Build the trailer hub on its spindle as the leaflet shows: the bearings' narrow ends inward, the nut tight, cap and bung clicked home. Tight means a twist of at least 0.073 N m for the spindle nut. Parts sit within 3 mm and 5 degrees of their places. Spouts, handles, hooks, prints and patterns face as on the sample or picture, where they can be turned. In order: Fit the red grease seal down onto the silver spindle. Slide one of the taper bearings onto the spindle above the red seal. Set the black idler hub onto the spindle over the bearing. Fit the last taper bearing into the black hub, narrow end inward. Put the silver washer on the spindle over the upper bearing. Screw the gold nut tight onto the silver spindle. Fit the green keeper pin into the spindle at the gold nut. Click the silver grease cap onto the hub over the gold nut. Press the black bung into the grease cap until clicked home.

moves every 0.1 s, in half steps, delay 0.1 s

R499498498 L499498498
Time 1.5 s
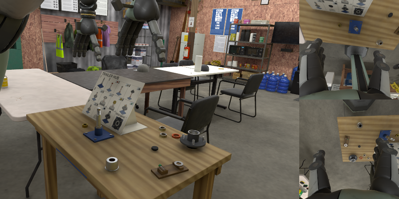C516 R492513413500600500429500571126t500425645i523574647m500574647r477574647e492431338 L433526496500600500571500430126t500576645i523426647m500426647r477426647e359440488

B503503504
B511512515
R497500502 B521524528
B529534539
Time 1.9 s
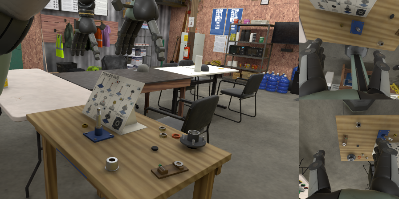C516 R491513419500600501427499568126t500425645i523574647m500574647r477574647e493431343 L430525501500600501573501432126t500576645i523426647m500426647r477426647e357440490

B534541547
B535542549
B533539546
B527533539
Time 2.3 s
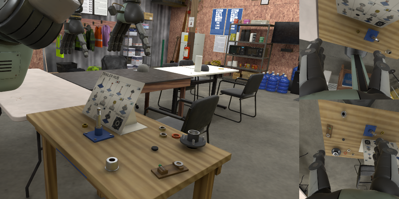C516 R478514461500600500418500557126t500425645i523574647m500574647r477574647e492431381 L407527533500600500582500443126t500576645i523426647m500426647r477426647e338440508

B519523527
B509511514
hold
hold
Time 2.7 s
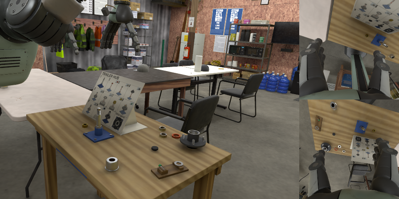C516 R470513478501600500414501551126t500425645i523574647m500574647r477574647e489431403 L393526545501600500586499449126t500576645i523426647m500426647r477426647e324440518

hold
hold
hold
hold
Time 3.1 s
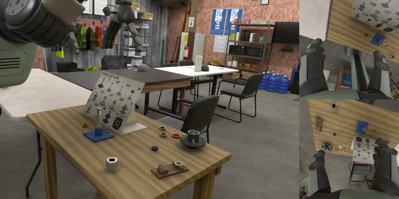C516 R471513476500600500414500552126t500425645i523574647m500574647r477574647e489431403 L395526543500600500586500449126t500576645i523426647m500426647r477426647e325440517

hold
hold
hold
hold
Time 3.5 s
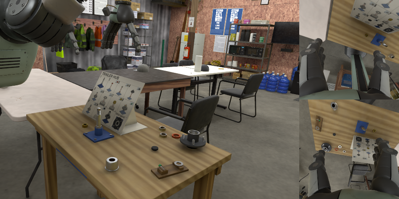C516 R471513476500600500414500552126t500425645i523574647m500574647r477574647e489431403 L394526543500600500586500449126t500576645i523426647m500426647r477426647e324440517

Ri500503499r500503499
Ri500512495r500512495
Ri500518491r500518491
Ri500518490r500518490
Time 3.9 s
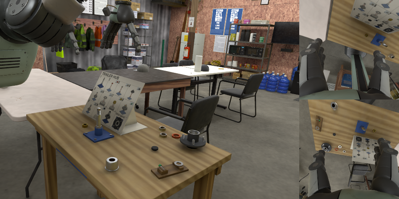C516 R471513476500600500414500552126t500425645i523581644m500574647r477581644e489431403 L394526543500600500586500449126t500576645i523426647m500426647r477426647e325440517

Ri500518487r500518487
Ri500513490r500513490
hold
Ri500504496r500504496
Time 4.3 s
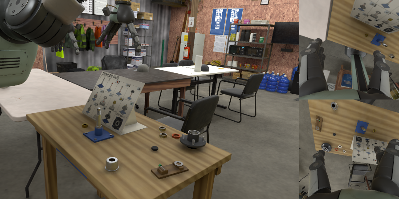C516 R471513476500600500414500552126t500424645i523599632m500574647r477599632e489431403 L394526543500600500586500449126t500576645i523426647m500426647r477426647e325440517

Rt500501500i500502498r500502498
R504506500500498500500t500504500m500496500
R512518503500494500500t500508500m500493500
R528540510500488500500t500510500m500490500
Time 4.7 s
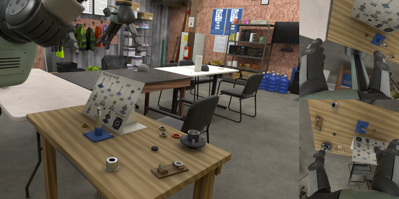C516 R472515477500600500414500551126t500427645i523600632m500571647r477600632e490432404 L394526543500600500586500449126t500576645i523426647m500426647r477426647e325440517

R542558517500482500500t500511500m500490500
R549570518500474500500t500509500m500489500
R553574521502468499500t500508500m500489500e531542530
R554578520502464499500t500506499m500489499e533550531
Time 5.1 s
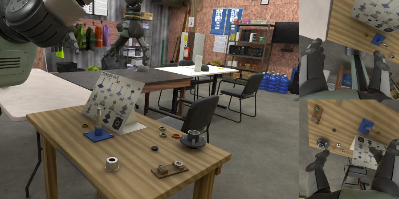C516 R481528481500600499407500536102t500439646i523600632m500558647r477600632e494437408 L394526543500600500586500449126t500576645i523426647m500426647r477426647e325440517

R554576520502462499500t500506499m500489499e535556531
R554576520502458499500t500506500m500489498e534562533
R553574521502456499500t500507500m500489494e531562530
R554578520500454500500t500508500m500489489e525562533
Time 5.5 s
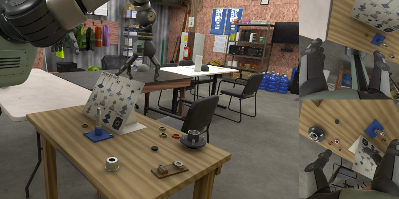C516 R493545486500600500400500506082t500445645i523600632m500545645r477600632e501449414 L395526543500600500586500449126t500576645i523426647m500426647r477426647e324440517

R553576521502454499500t500509499m500495494e521560532
R551576522502454499500t500509495m500496493e520564531
R553576521502454499500t500509493m500497495e516568532
R554576520502454499500t500509490e514570531
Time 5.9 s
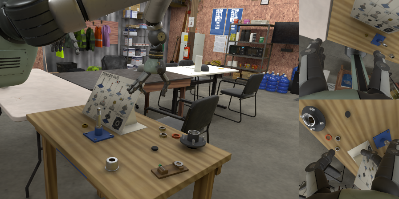C516 R506563491499600500404499471063t500455643i523600632m500535636r477600632e507462421 L394526543500600500586500449126t500576645i523426647m500426647r477426647e324440517

R553574521502456499500t500506493e508568534
R553576521502456499500t500504494e502566536
R553576521502458499500t500502496e497566538
R553576523502460499500t500502497e494570537
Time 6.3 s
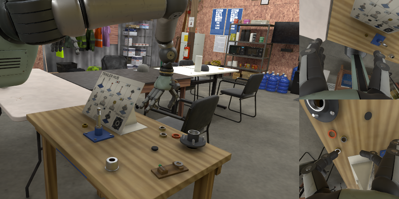C516 R518580496499600499419499441052t500464634i523600632m500533633r477600632e509477427 L395526543500600500586500449126t500576645i523426647m500426647r477426647e324440517

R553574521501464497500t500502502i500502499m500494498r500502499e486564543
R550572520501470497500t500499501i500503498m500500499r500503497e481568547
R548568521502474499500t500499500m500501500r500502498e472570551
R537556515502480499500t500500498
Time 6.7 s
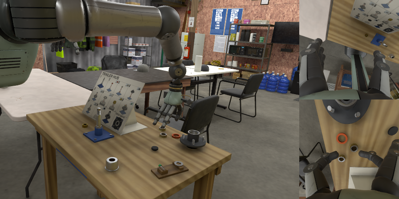C516 R530597501499600499437499423049t500465633i523602630m500531632r477601630e506492436 L395526543500600500586500449126t500576645i523426647m500426647r477426647e324440517

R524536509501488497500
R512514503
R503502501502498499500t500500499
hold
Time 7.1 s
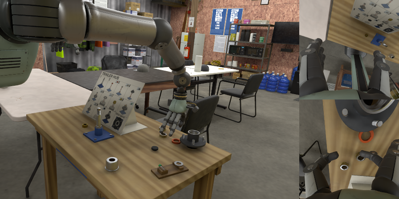C516 R535604503500600500443500418050t500465631i523601630m500533632r477602629e501500443 L395526543500600500586500449126t500576645i523426647m500426647r477426647e324440517

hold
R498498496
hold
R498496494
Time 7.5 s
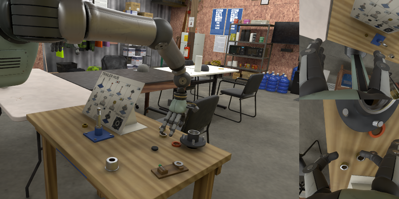C516 R535604503500600500444500417050t500465631i523601630m500533632r477602629e501500443 L395526543500600500586500449126t500576645i523426647m500426647r477426647e324440517

R493494483500494500500
R490492467500482500500
R489490448500466500500e532482449
R488492433500454500500e539486435
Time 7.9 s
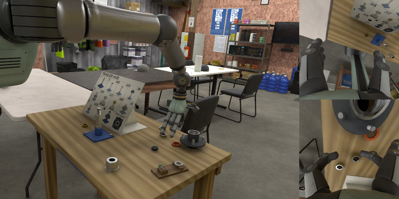C516 R534603498500600500452500412050t500465631i523601630m500533632r477602629e505498438 L394526543500600500586500449126t500576645i523426647m500426647r477426647e324440517

R492498427500448500500e536492432
R497500434500450500500
R500502450500466500500
R503502466500482500500
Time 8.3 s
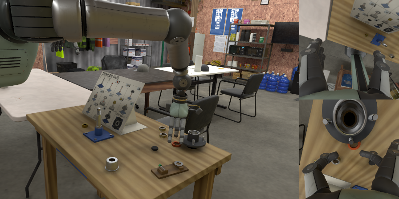C516 R533603484500600500487500401050t500465631i523601630m500533632r477602629e513494423 L395526543500600500586500449126t500576645i523426647m500426647r477426647e324440517

R500500485e502508490
R498500496500498500500
hold
hold
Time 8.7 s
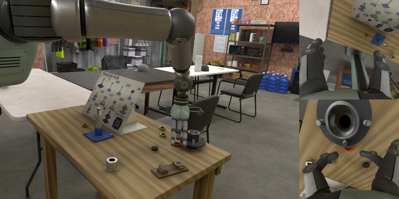C516 R533604481500600500492500400050t500465631i523601630m500533632r477602629e514495419 L395526543500600500586500449126t500576645i523426647m500426647r477426647e324440518

hold
hold
R497494497
hold
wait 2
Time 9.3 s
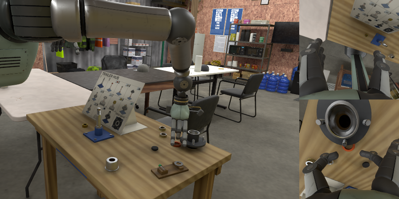C516 R533603481500600500492500400050t500465631i523601630m500533632r477602629e514494418 L395526543500600500586500449126t500576645i523426647m500426647r477426647e324440518

R497508499
R497522499
R500530500498500501500
R500534500
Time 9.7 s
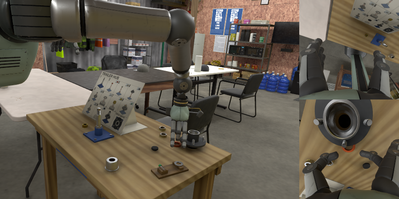C516 R533606481500600500492500400050t500465631i523601630m500533632r477602629e514496419 L395526543500600500586500449126t500576645i523426647m500426647r477426647e324440518

R497528499
R497520497
R499512498
R499512498
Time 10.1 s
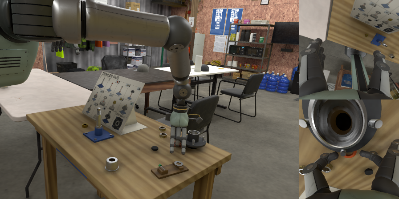C516 R533612481500600499492499400050t500465631i523601630m500533632r477602629e513500422 L395526543500600500586500449126t500576645i523426647m500426647r477426647e324440518

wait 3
R497498499
hold
R497500499
hold
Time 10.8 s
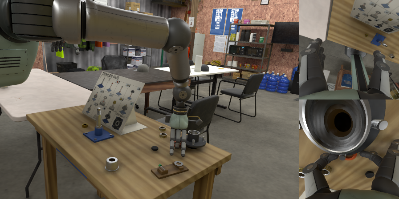C516 R533614481500600499492499400050t500465630i523601630m500533632r477602629e513501422 L395526543500600500586500449126t500576645i523426647m500426647r477426647e324440518

R499500498
hold
Rt500500501
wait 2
R499502498t500503499m500497499
R499504498t500505498m500495498
R498506496
Rm500496499
Rt500503500m500495500
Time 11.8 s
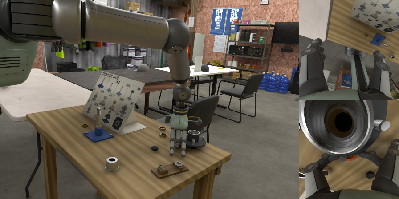C516 R533615481500600500492500400043t500469629i523601630m500530630r477602629e513501422 L394526543500600500586500449126t500576645i523426647m500426647r477426647e324440518

Rt500506501
R497502499m500496501
Rt500501500i500501499m500498500
Rt500502499i500499501m500494498r500496503
Rt500504498i500495504m500491497r500494505
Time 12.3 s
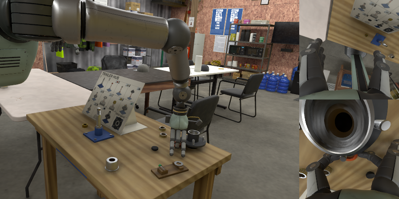C516 R533615481500600500492500400038t500472629i523601631m500527630r477602629e513501423 L394526543500600500586500449126t500576645i523426647m500426647r477426647e324440518

Ri500493506r500494505
Rt500505498i500492506r500494505
R497502497i500494505m500492497r500494505
R487496499i500493505r500494505
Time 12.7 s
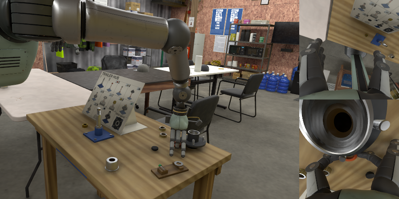C516 R533615481500600499492499400036t500472628i523598633m500526630r477598633e513501423 L394526543500600500586500449126t500576645i523426647m500426647r477426647e324440518

R474488500
R460472502i500494505r500494505
R447456503i500493504r500494504
R435446506i500493504
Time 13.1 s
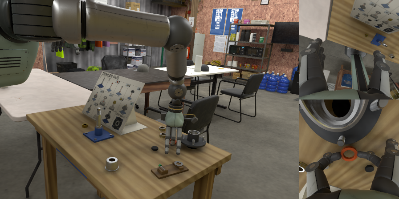C516 R527611481500600499492499400036t500472628i523592638m500526630r477593638e513499421 L395526543500600500586500449126t500576645i523426647m500426647r477426647e324440518

R425444508i500494504
R420446511i500493504
R419448509
R417446510i500497501
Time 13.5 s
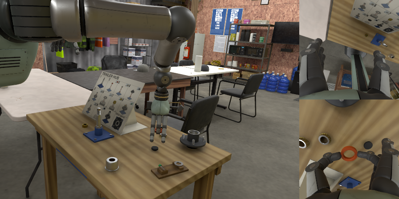C516 R510599483500600500492500400036t500472628i523584643m500526630r477585643e514493419 L395526543500600500586500449126t500576645i523426647m500426647r477426647e324440518

R419446509i500498501
R420446511i500498501
R418448512e485472531
R415452511e481468537
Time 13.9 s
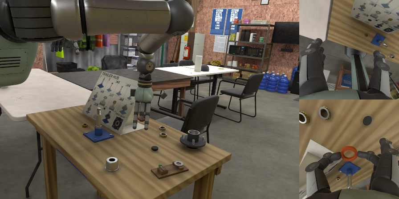C516 R493588486500600500492500400036t500472628i523581644m500526630r477585643e513488421 L395526543500600500586500449126t500576645i523426647m500426647r477426647e324440518

R413456510e476460541
R411460510e473464544
R411468510e471476548
R407474512e466474552
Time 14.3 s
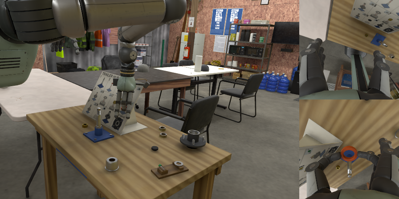C516 R474579488501600500492500400036t500472628i523580645m500526630r477585643e508480429 L394526543500600500586500449126t500576645i523426647m500426647r477426647e325440517

R406482510e458470555
R408488509e457480556
R414492509e459494552
R435496506
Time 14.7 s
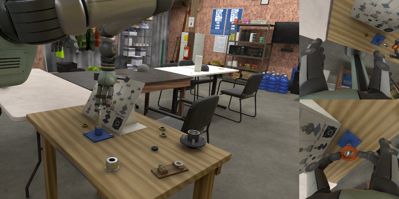C516 R454575491501600500492500400036t500472628i523580645m500526630r477585643e500475441 L394526543500600500586500449126t500576645i523426647m500426647r477426647e325440517

R460500504
R483498501
R495498498
hold
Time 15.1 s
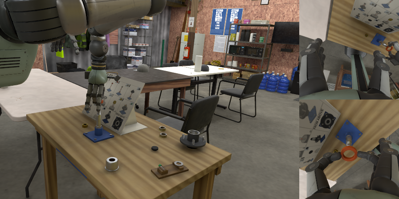C516 R446575492501600499492499400036t500472628i523580645m500526630r477585643e495475447 L394526543500600500586500449126t500576645i523426647m500426647r477426647e325440517

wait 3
R501500497
hold
R501500497
hold
hold
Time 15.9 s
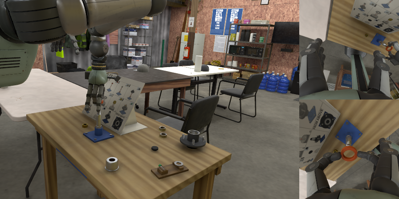C516 R446576492500600499492500400036t500472628i523580645m500526630r477585643e495475447 L394526543500600500586500449126t500576645i523426647m500426647r477426647e324440517

hold
R502510499
R504528498502500499500
R504550498
R501566497
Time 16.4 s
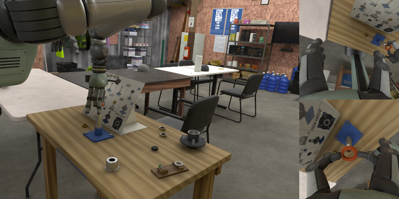C516 R447580492501600500492500400036t500472628i523580645m500526630r477585643e495477447 L394526543500600500586500449126t500576645i523426647m500426647r477426647e324440517

R499576498
R499576498
R499562498
R498542496e493522509
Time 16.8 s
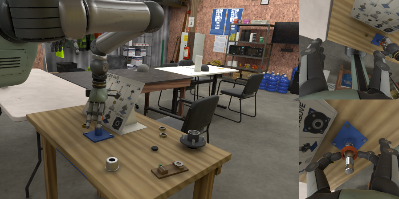C516 R447597492501600500492500400036t500472628i523580645m500526630r477585643e495487451 L394526543500600500586500449126t500576645i523426647m500426647r477426647e324440517

R499526498
R499516498
R501508497
R501502497
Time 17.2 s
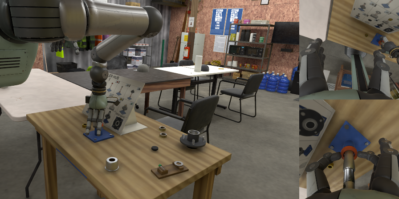C516 R447602492501600500492500400036t500472628i523580645m500526630r477585643e494491452 L394526543500600500586500449126t500576645i523426647m500426647r477426647e324440517

hold
hold
Rt500502500m500496499r500502499
R499496498t500501500m500499500r500501500
Rt500499500m500501500
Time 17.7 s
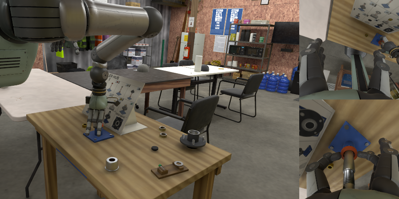C516 R447602492501600500492500400036t500472628i523580645m500526630r477584643e494492452 L394526543500600500586500449126t500576645i523426647m500426647r477426647e324440517

R499496498501500502500
R499494498504500514500t500499499m500501499r500499500
R501490497506500528500t500498500i500501499r500501500
R501484497508498549500t500497500i500504498m500502500r500502499
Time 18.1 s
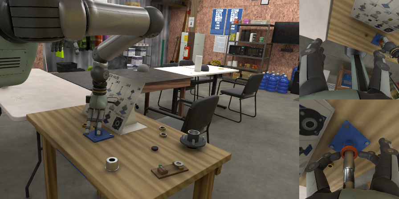C516 R447602492497600501492501400039t500471629i523580645m500528630r477585643e496492449 L394526544500600500586500449126t500576645i523426647m500426647r477426647e324440517

R501480497511498561500i500510494r500507496
R504484498510500544500i500515491r500511493
Ri500513491r500507495
Ri500512491r500510492
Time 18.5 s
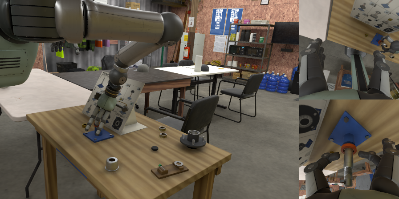C516 R446599492463592507492505400043t500469629i523588640m500529630r477590639e509497431 L395526543500600500586500449126t500576645i523426647m500426647r477426647e324440517

Ri500509493
hold
Rr500507494
Rt500505500i500501499m500497500
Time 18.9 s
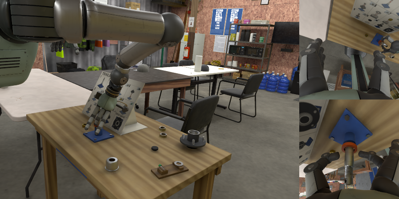C516 R446598492462592508492505400044t500468629i523601630m500529630r477597634e509497431 L394526543500600500586500449126t500576645i523426647m500426647r477426647e324440517

R499500498t500506500i500501499m500493500
Rm500490500
R499500498t500504500m500495500
R499500498t500503500m500495500
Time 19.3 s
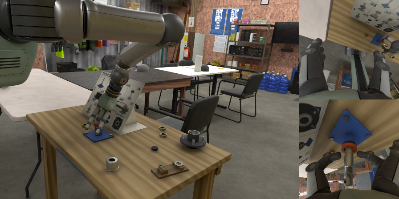C516 R446599492462592508492505400034t500473629i523602629m500524630r477602629e509497431 L394526543500600500586500449126t500576645i523426647m500426647r477426647e324440517

hold
Rt500503500
Rt500503500
Rt500504500
Rt500502499i500499501m500495499r500499501
R499502498t500501500i500501500m500500501r500500499
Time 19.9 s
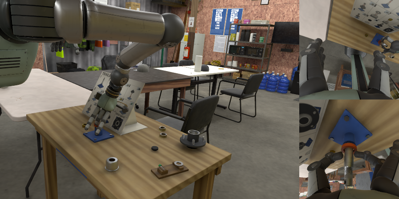C516 R446599492462592508492505400025t500477629i523603629m500519630r477603629e509497431 L394526543500600500586500449126t500576645i523426647m500426647r477426647e324440517

R499510498t500501500i500500501m500498500r500499500
R500514500m500502501r500501499
R498516501r500504496
R497518499t500501500i500501499m500502501r500504496
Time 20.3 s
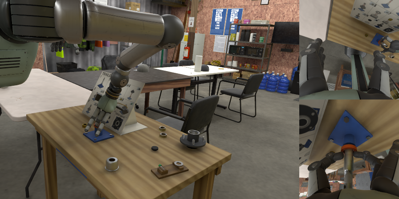C516 R446601492462592508492505400022t500479629i523602630m500518630r477599632e509498431 L394526543500600500586500449126t500576645i523426647m500426647r477426647e324440517

R497520499
R499522498m500502502r500502498
R499526498m500503503
R501528497
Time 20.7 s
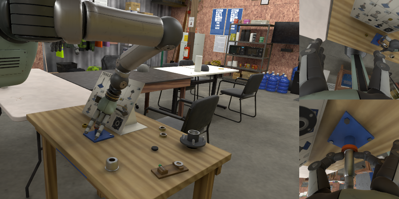C516 R446603493461592508492505400020t500480627i523602629m500518627r477599632e508500432 L394526543500600500586500449126t500576645i523426647m500426647r477426647e325440518

Rt500502501i500498502m500498503r500502498
Rt500505500i500494505m500491501r500499500
Rt500509498m500485497r500497503
Rt500510497i500494505m500483495r500495504
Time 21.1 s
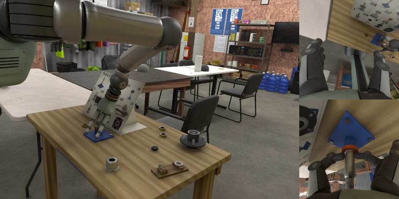C516 R446603493462592508492505400019t500482626i523601631m500518625r477598633e508500432 L394526543500600500586500449126t500576645i523426647m500426647r477426647e325440518

R503516497t500505499i500499501m500491499r500499500
R501498497t500499500i500504497m500499500r500503498
R501468497m500501500
R500426500t500499499e506454489
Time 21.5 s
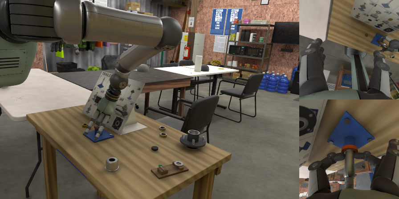C516 R446603493462592507492505400019t500482626i523598633m500518626r477594636e508500432 L394526543500600500586500449126t500576645i523426647m500426647r477426647e325440518

R497398499t500498499m500501499e507438486
R497392499t500498500m500501499
R497410499500498500500t500493501m500505501r500501499
R498436501t500488503i500501499m500511504r500503498
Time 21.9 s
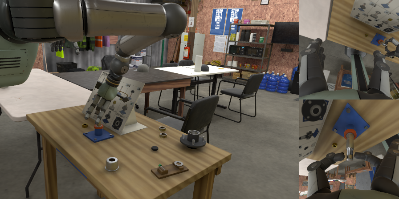C516 R446584493462592508492505400022t500480625i523601631m500519625r477598633e510489428 L394526543500600500586500449126t500576645i523426647m500426647r477426647e324440517

R500464500t500486507m500514510r500504497
R500484500t500485511m500515514r500503497
Ri500502498m500510510r500502498
Rm500504504
